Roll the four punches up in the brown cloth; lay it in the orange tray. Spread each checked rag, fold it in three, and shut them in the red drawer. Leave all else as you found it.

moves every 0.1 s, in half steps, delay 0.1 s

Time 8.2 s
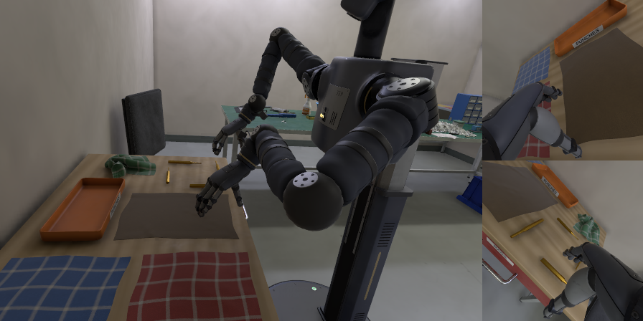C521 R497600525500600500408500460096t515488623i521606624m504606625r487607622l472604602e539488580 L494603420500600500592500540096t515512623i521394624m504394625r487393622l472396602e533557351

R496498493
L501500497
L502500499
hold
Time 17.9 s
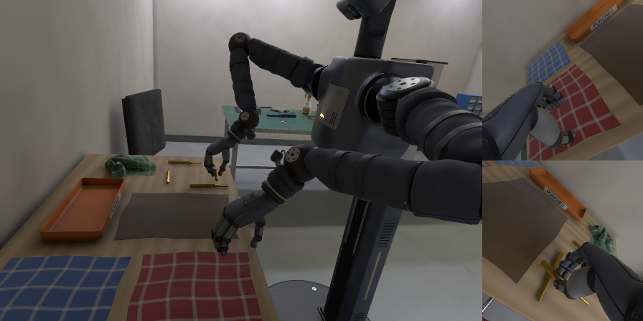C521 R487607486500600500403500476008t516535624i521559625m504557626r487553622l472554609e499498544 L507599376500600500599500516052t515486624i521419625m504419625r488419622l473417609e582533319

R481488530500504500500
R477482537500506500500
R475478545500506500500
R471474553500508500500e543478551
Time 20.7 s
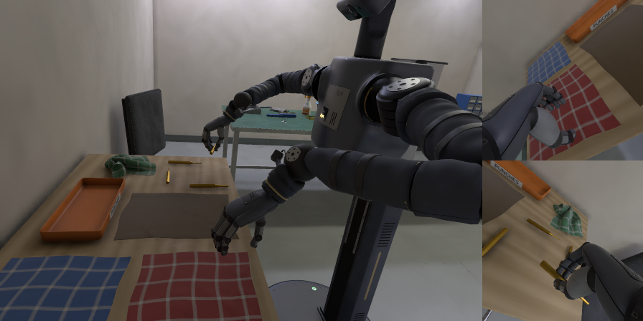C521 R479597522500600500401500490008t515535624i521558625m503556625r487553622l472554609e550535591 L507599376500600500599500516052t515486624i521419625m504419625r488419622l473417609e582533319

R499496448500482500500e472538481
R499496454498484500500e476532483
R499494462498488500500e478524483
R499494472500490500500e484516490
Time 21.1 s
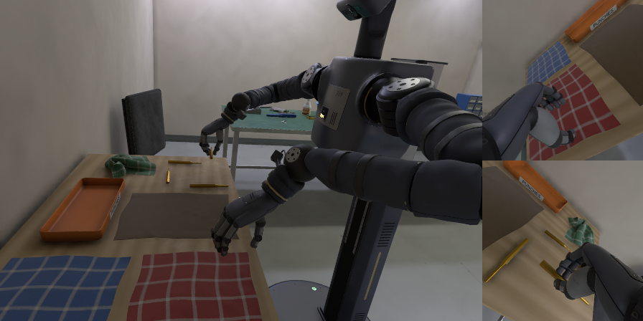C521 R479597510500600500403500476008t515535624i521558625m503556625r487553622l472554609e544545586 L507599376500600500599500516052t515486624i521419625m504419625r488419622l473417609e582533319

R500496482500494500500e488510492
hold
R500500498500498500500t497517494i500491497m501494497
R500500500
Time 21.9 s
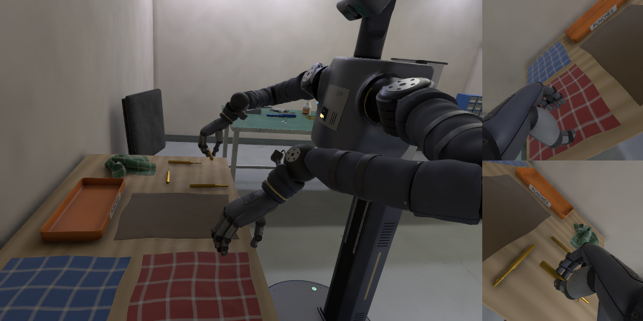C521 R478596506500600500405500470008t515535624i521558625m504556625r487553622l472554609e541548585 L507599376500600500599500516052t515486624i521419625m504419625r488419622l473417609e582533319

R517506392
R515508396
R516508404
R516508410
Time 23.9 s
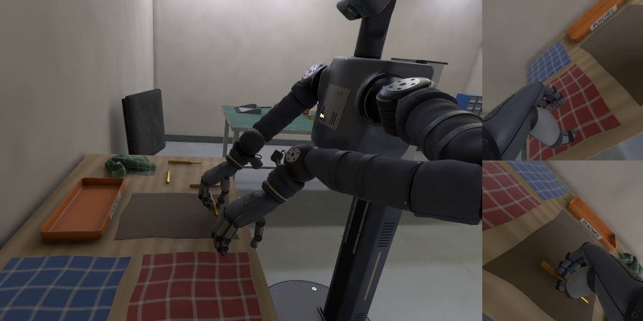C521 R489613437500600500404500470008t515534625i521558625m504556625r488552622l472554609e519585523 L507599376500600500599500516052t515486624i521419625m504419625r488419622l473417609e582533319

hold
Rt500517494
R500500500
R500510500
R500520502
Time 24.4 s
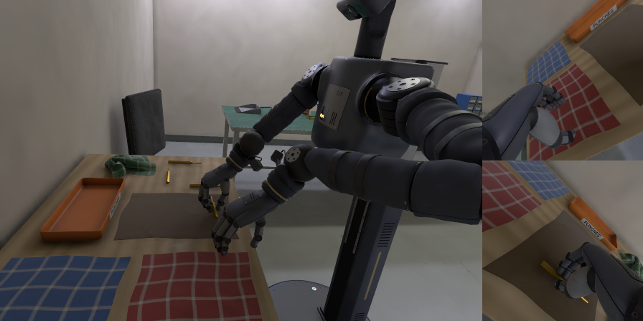C521 R489614436500600500404500470008t515534625i521558625m504556625r488552622l472554609e519586522 L507599376500600500599500516052t515486624i521419625m504419625r488419622l473417609e582533319

R500518502
R500512500
hold
hold
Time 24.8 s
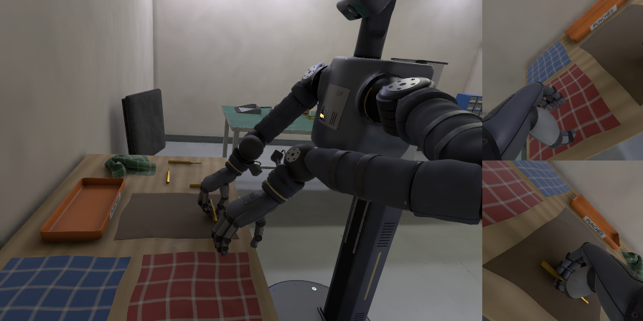C521 R489617436500600500404500470008t515534625i521558625m504556625r488552622l472554609e520587523 L507599376500600500599500516052t515486624i521419625m504419625r488419622l473417609e582533319

hold
Rt500509498i500496499m500497499r500499499
Rt501500500i500499500m500499500r500499500
Rt500498500i500501500m500502500r500502500l500502500
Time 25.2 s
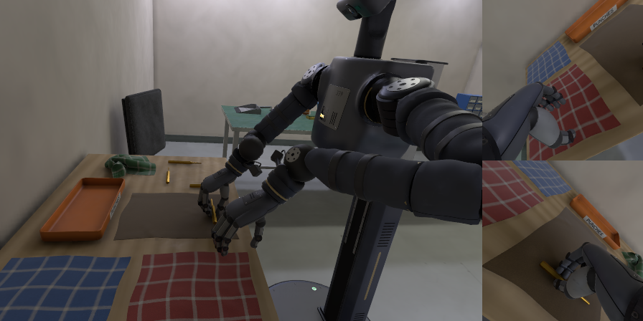C521 R489617436500600500405500470008t515534625i521558625m504556625r488552621l472554609e520587523 L507599376500600500599500516052t515486624i521419625m504419625r488419622l473417609e582533319

Rt499498500i500503500m500503500r500503500l500503500
Rt499497500i500504500m500504500r500504500l500505500
Rt500493499i500508500m500509500r500508500l500509500
Ri500507500m500509500r500513500l500513500
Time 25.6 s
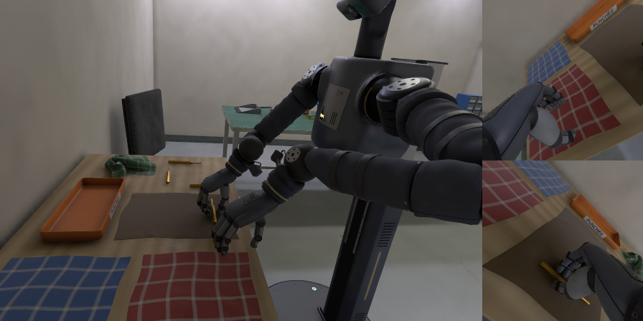C521 R489617436500600500405500470015t515531625i521562625m504560625r488555621l472558609e520587523 L507599376500600500599500516052t515486624i521419625m504419625r488419622l473417609e582533319

hold
Rr500508500l500507500
hold
hold
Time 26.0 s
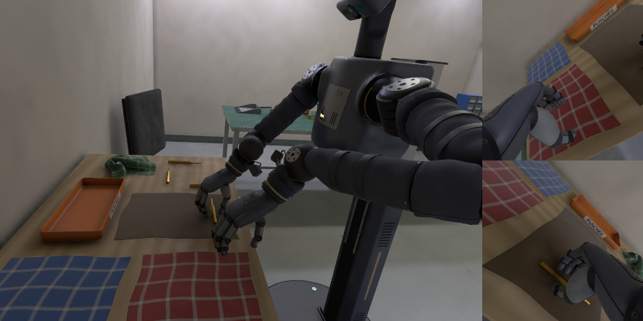C521 R489617436500600500404500470028t515525624i521568625m504568625r488568621l472570609e520587523 L507599376500600500599500516052t515486624i521419625m504419625r488419622l473417609e582533319

hold
hold
R500484502
R500468504
R500464504500498500500
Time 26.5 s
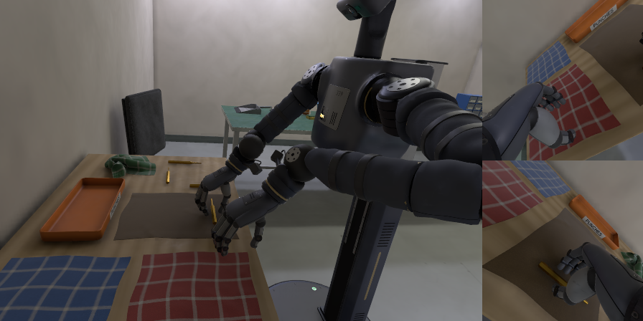C521 R489615437500600500404500470028t515525624i521568625m504568625r488569621l472571609e520586523 L507599376500600500599500516052t515486624i521419625m504419625r488419622l473417609e582533319

R500472506500494500500
R498478510500490500500
R498482514500488500500
R496484520500482500500e487480536
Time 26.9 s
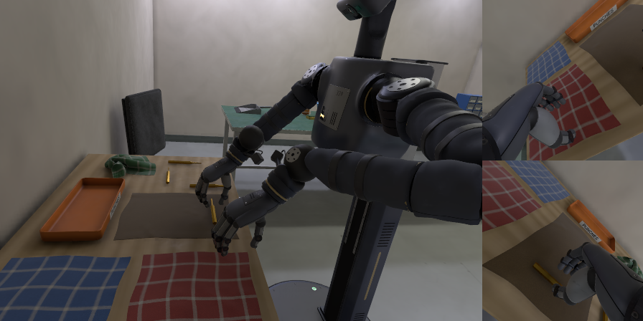C521 R489609438500600500406500465028t515525624i521568625m504568625r488569621l472571609e518585524 L507599376500600500599500516052t515486624i521419625m504419625r488419622l473417609e582533319

R493486526500476500500
R491488532500470500500
R491490536500466500500
R491490538500466500500
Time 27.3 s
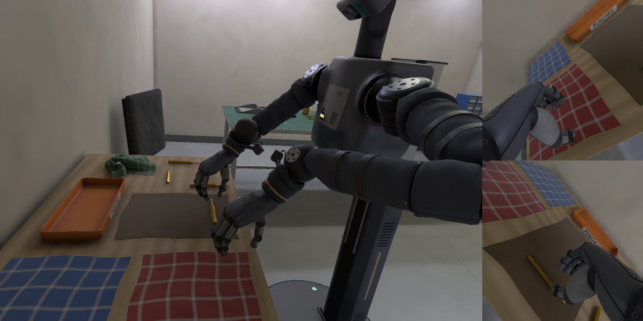C521 R487607443500600500413500451028t515525624i521568625m504568625r488569621l472571609e516580534 L507599376500600500599500516052t515486624i521419625m504419625r488419622l473417609e582533319

R491490538498464500500
R491492538498462498500
R491494538500462498500
R491496538500464500500
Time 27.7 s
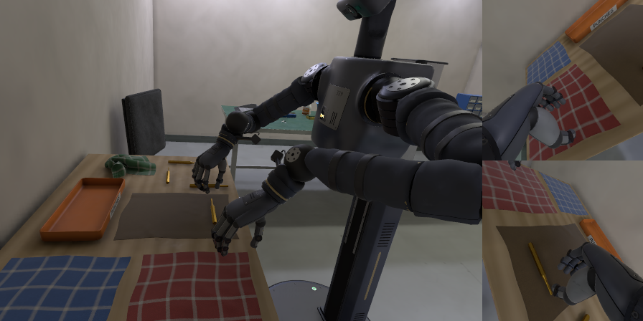C521 R485605453500600500433500426028t515525624i521568625m504568625r488569621l472571609e516573547 L507599376500600500599500516052t515486624i521419625m504419625r488419622l473417609e582533319

R491498536500466500500
R491500534500468500500
R491500534500470500500
R491500534500470500500
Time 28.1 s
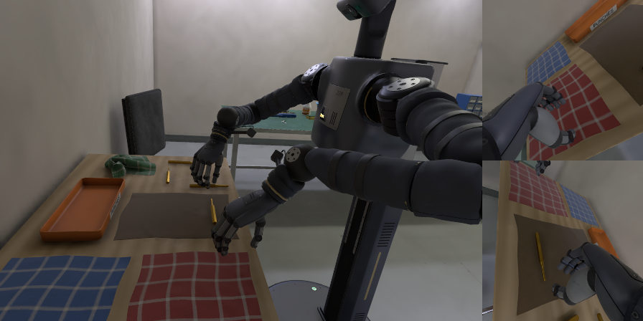C521 R483604460500600500454500411028t515525624i521568625m504568625r488569621l472571609e517566557 L507599376500600500599500516052t515486624i521419625m504419625r488419622l473417609e582533319

R493502534500468500500
R493504534500468500500
R491502534500468500500
R491502534500468500500
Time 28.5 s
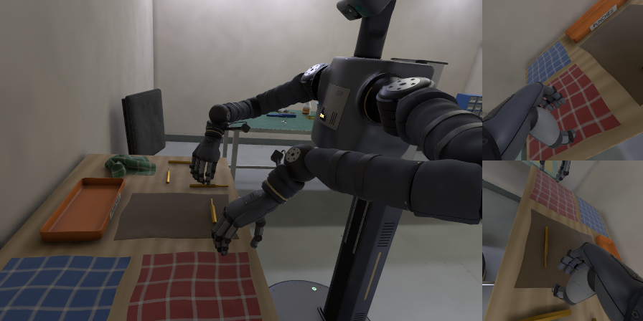C521 R482605468500600500476500403028t515525624i521568625m504568625r488569621l472571609e518560563 L507599376500600500599500516052t515486624i521419625m504419625r488419622l473417609e582533319

R491504534500468500500
R493504532500468500500
R493502530500470500500
R493504530500472500500
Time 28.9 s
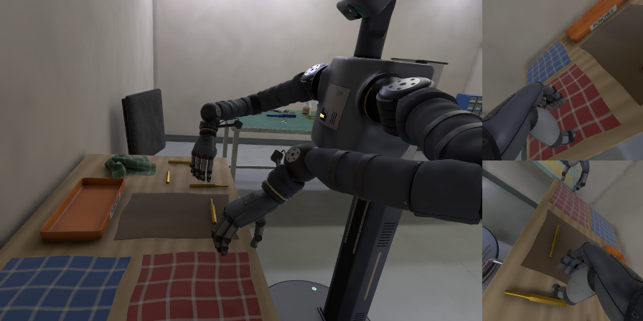C521 R480605475500600500500500400028t515525624i521568625m504568625r488569621l472571609e519557566 L507599376500600500599500516052t515486624i521419625m504419625r488419622l473417609e582533319

R493506528500474500500
R493510524502476500500
R494514520502478500500
R496526518500480500500
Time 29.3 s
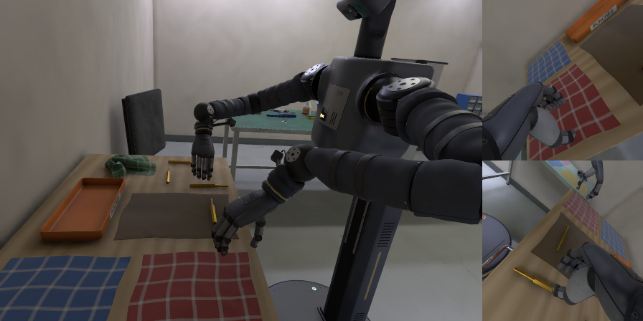C521 R478607481500600500519500402028t515525624i521568625m504568625r488569621l472571609e519556566 L507599376500600500599500516052t515486624i521419625m504419625r488419622l473417609e582533319

R498534516500484500500
R500524510500490500500
hold
hold
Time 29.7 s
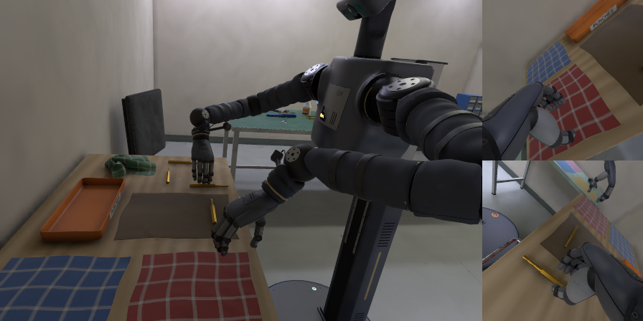C521 R478612483500600500528500404028t515525624i521568625m504568625r488569621l472571609e519558565 L507599376500600500599500516052t515486624i521419625m504419625r488419622l473417609e582533319

hold
R500510500
R500518502
R500520502
R500516502500502500500e498498500
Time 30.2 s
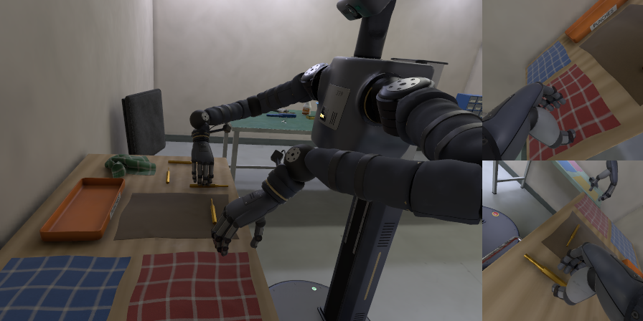C521 R478615484500600500528500404028t515525624i521568625m504568625r488569621l472571609e519559565 L507599376500600500599500516052t515486624i521419625m504419625r488419622l473417609e582533319

R500514500
R498510500
R500510500
R500508500
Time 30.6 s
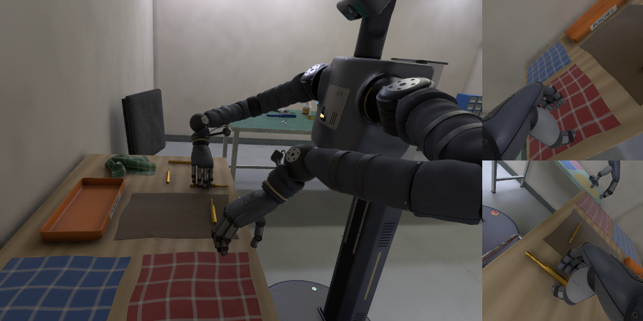C521 R478618484500600500528500404028t515525624i521568625m504568625r488569621l472571609e519559565 L507599376500600500599500516052t515486624i521419625m504419625r488419622l473417609e582533319

hold
R500502500
hold
Ri500501500
Rt500504500i500496500m500496500r500496500l500496500
Rr500495500l500495500
Ri500495500m500495500l500495500
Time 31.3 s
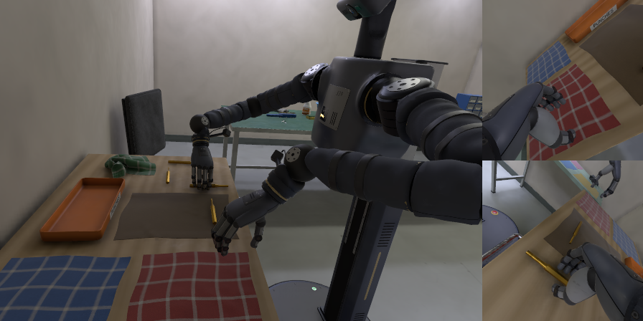C521 R478618483500600500528500404028t515525624i521568625m504567625r488568621l472570609e519559564 L507599376500600500599500516052t515486624i521419625m504419625r488419622l473417609e582533319

Rt500503500i500495500m500495500r500495500l501495500
Rt500503500i500495500m500495500r500495500l501495500
Rt500503500i500494500m500495500r500495500l500495500
Rt499503500i500494499m500495500r500495500l500495500
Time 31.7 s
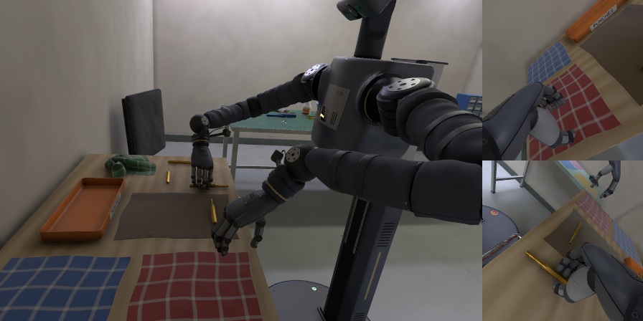C521 R478618483500600499528500404017t516530624i521563626m504561625r488561622l473564609e519559564 L507599376500600500599500516052t515486624i521419625m504419625r488419622l473417609e582533319

Rt499503500i500493499m500495500r500495500l500495500
Rt500504500i500494500m500495500r500495500l500495500
Rt500503499i499498499m501499499r500496500l500495500
Rt501512496i499495497m501498498r500497500l500497500
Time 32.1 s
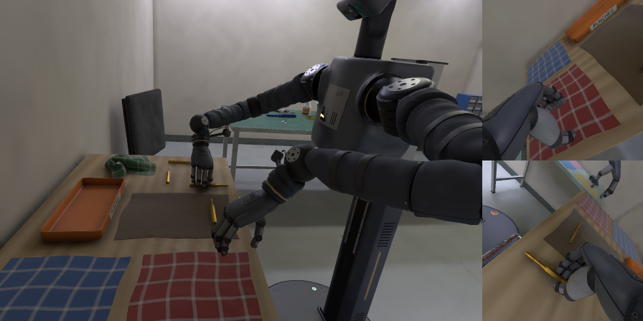C521 R478618483500600500528500404010t515531624i522558626m503556626r488555622l472557609e519559564 L507599376500600500599500516052t515486624i521419625m504419625r488419622l473417609e582533319

Rt502520493i499492496m501497498
Rt502521493i499491497m500496498r500497499
Ri499490497m500495498r501496498
Ri500489496m500494497l500499500
